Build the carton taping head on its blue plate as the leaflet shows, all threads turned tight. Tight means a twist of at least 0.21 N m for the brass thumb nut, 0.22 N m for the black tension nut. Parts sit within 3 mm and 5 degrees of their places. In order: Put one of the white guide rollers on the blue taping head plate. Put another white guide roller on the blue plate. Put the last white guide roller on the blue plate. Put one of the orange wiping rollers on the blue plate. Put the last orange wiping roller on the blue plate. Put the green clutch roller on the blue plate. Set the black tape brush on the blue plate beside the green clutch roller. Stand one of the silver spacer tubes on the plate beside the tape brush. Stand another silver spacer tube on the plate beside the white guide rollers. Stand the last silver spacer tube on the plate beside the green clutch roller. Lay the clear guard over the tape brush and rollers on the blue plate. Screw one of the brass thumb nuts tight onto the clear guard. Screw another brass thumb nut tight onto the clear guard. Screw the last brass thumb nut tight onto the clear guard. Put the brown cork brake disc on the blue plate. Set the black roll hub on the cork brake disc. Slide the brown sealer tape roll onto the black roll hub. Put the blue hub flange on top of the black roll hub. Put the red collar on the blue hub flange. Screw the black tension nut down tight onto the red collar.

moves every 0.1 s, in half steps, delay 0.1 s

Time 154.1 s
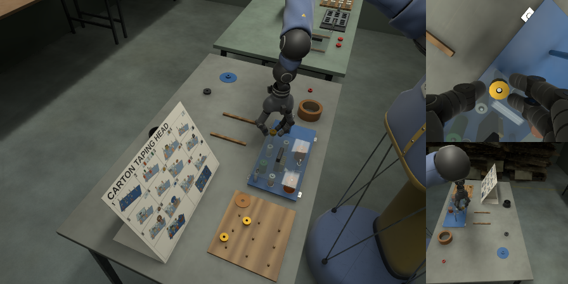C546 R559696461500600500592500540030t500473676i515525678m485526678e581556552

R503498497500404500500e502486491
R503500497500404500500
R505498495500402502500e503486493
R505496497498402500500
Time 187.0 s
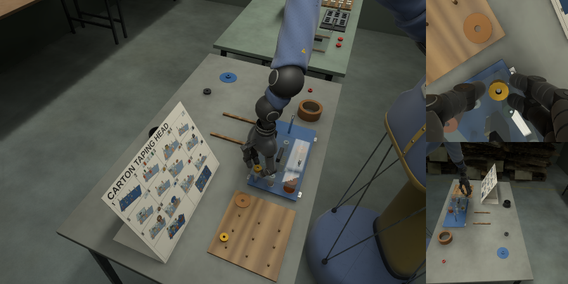C546 R539696416499600501441499580030t500473677i515526678m485525678e574538493

R504496501500402500500
R504498501500410500500e516478470
R502498500500446500500
hold
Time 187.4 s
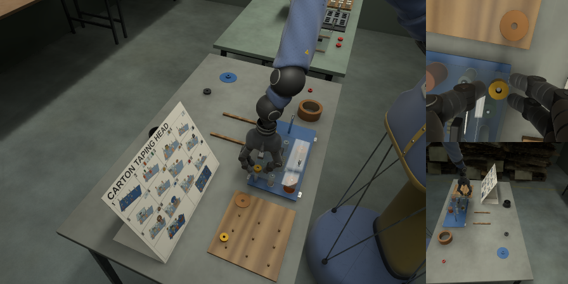C546 R540696416499600501403499523030t500473677i515526678m485525678e579531485

hold
hold
R503496497t500505500i500495500m500496500
hold
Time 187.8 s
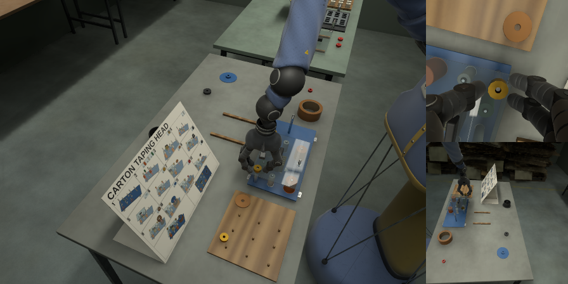C546 R540696416499600500403499523028t500474677i515525678m485525678e579531485

R503496495500502500500t500505500m500496500
R501498496500504500500t500505500i500495500m500496500
R502498498500508500500t500505500i500495500m500496500
R502498498500514500500t500500499i500495500m500501500
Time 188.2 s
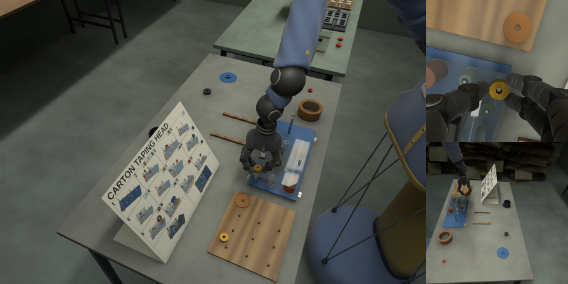C546 R540695416499600500403499526019t500479677i515520678m485521678e579531485

R502498498500530500500t500505498i500497499m500497499e484520520
R501498496500550500500t500510496i500494497m500493497e471542543
R501500496500572500500t500515495i500491496m500489496
R500498498500590500500t500513495m500489496
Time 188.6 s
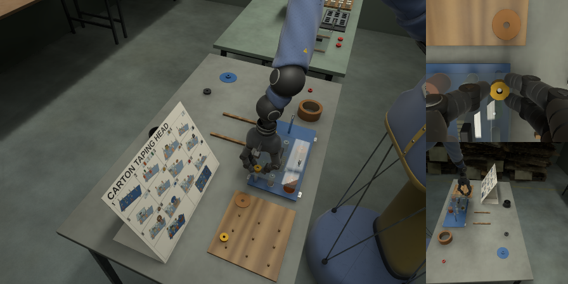C546 R540696416499600500419500559017t500480676i515519678m485521678e574537493

R499498496500596500500t500513495m500489497
R501498496500598500500
R499498496500598500500i500491497
R499498496502598500500e482536520
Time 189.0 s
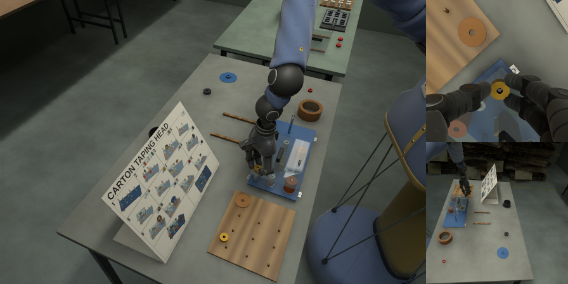C546 R539696415500600500480500598016t500481676i515519678m485521678e570545500

R500498498502598500500
R500498498500598502500e484536522
R500498498500598502500
R502498498500598500500e486536521
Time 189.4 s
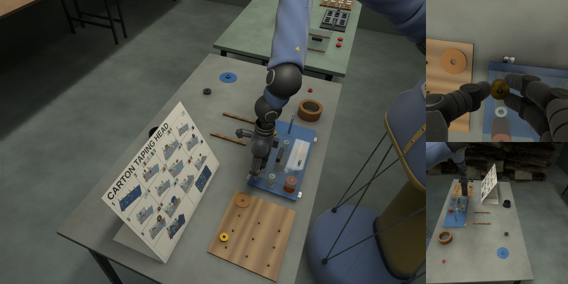C546 R539696416499600501552500585016t500481676i515519678m485521678e567553505

R500498498500596500500
R502498500500598500500
R502498500500598500500e488534519
R502498498500598500500
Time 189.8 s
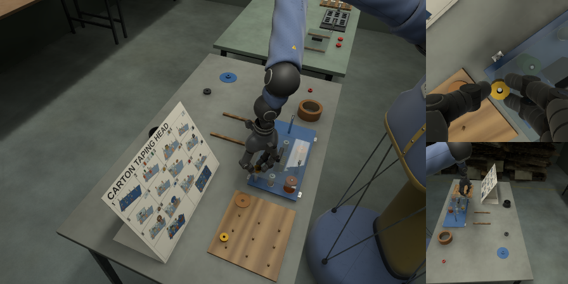C546 R538696416500600500596500527016t500481676i515519678m485520678e564560509

R502498498500598500500
R503498497500594500500e489536517
R503498497500590502500e493520508
R503498497500588502500e497510503
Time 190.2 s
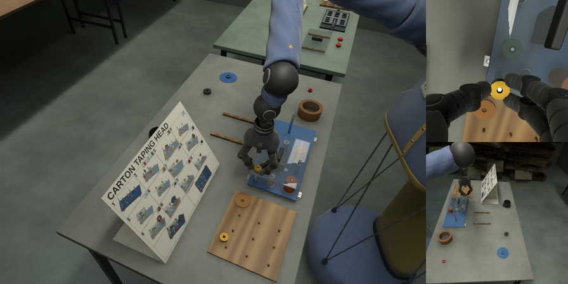C546 R538696417499600500590501457016t500481676i515519678m485520678e562566513

R503498497500592500500e495516507
R503498497500596500500
R503498497500596500500e493532514
R503498497500598500500
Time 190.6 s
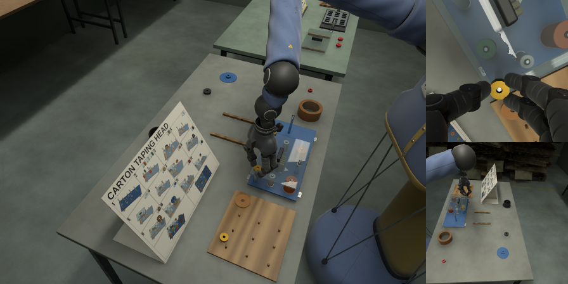C546 R539696417499600500540501408016t500481676i515519678m485520678e561570515

R503498495500596500500e492530510
R503498495500596500500
R503498495500594500500
R503498495500592500500e495526505
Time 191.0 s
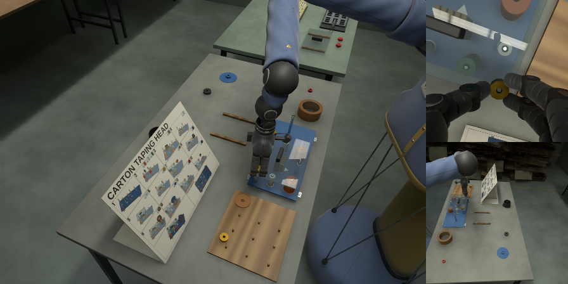C546 R540696417500600500469500405016t500480676i515519678m485519678e560577517

R503498493500594502500
R503498493500594502500
R503498493500592500500e495524505
R501498496500562500500
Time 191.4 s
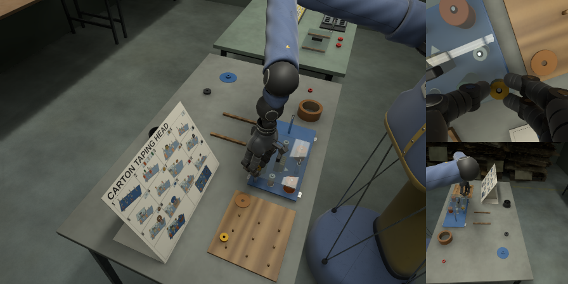C546 R540696417500600501415500448016t500480676i515518678m485519678e559582518

R501498496500524500500
hold
hold
Rt500508497i500495498m500494498e502492498
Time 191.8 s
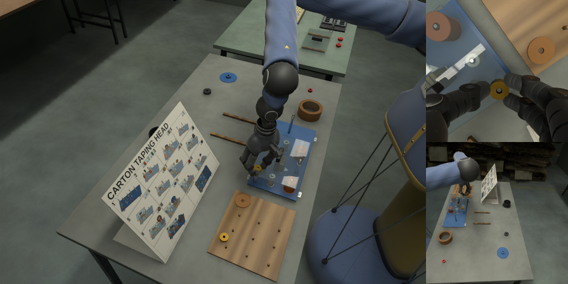C546 R540696417500600501410500457016t500480676i515518678m485519678e559582518

R501498496500496500500t500501500i500499500m500499500e503480497
R502498498500488500500t500499500i500501500m500501500e507468494
R502498498500474500500t500498500i500503500m500503500
R502498498500446500500t500497500i500504500m500504500e505478495
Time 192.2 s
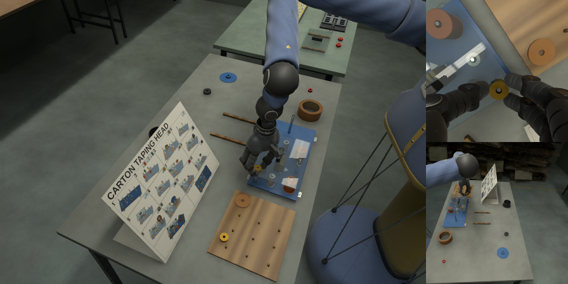C546 R540696417500600501414500449020t500478677i515520678m485521678e560577516

R500498500500420500500t500496500i500505500m500505500
R500496500500408500500t500496500
R500498500500406500500i500503500m500502500e507474492
R500498498500406500500
